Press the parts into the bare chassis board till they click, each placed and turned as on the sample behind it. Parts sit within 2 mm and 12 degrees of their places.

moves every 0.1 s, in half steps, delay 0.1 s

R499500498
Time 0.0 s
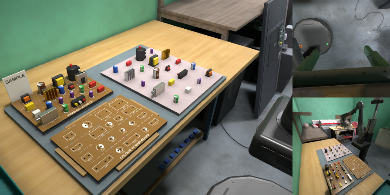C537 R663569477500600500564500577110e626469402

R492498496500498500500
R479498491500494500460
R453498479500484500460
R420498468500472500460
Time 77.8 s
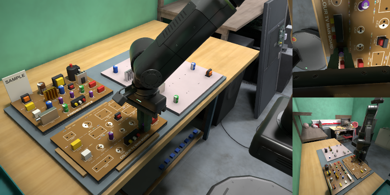C537 R501623377499600500424500565011e552489366

R503500500
R503496500
R503494500
hold
hold
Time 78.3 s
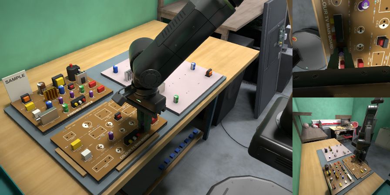C537 R501623377500600500424500565011e552488366

R503496500498500501510
R503498500
hold
hold
hold
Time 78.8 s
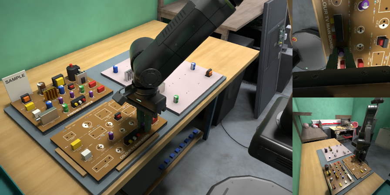C537 R501623377499600499424500565021e552488366

R501496502
R501484502
R501466504
R502440521
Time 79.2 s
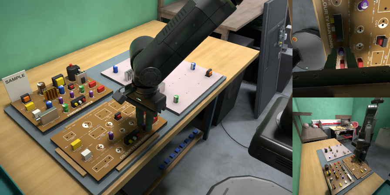C537 R501622377499600499424500565021e553487366

R505424546500500500506
R509442582
R509470610
R508490624
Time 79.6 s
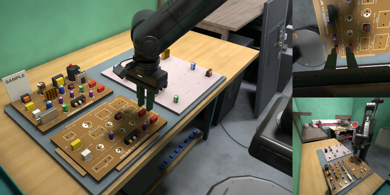C537 R502609387499600499424500565021e562481373

R508498627
R509500628
R509500628
R509500628
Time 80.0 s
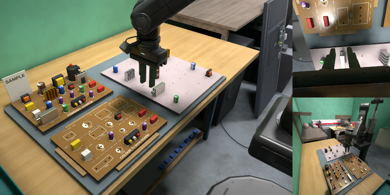C537 R503607415500600499424501565027e561483386

R511500627
R509498626
R509498626
R509500626
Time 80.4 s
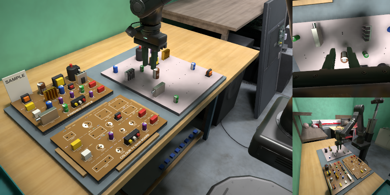C537 R505607443499600499424500565027e560487401

R508500627502500499500
R508500627
R509500626503500500500
R509502626
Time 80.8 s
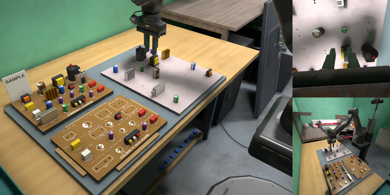C537 R507608472500600499424501565027e558495417

R508508621
R507530604
R506550581
R505548546
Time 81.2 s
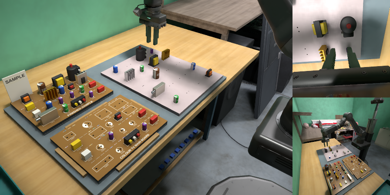C537 R509611498500600499424501565027e556508432

R502530514
R500512500
hold
hold
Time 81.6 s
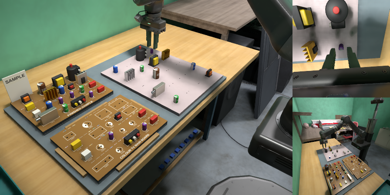C537 R509618505500600500424500565027e554515437

hold
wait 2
R499498496
hold
hold
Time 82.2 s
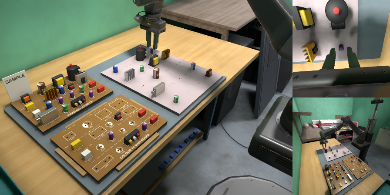C537 R509619505500600500424500565027e554515437

hold
R502510499
R502520499
R500522497500502500500
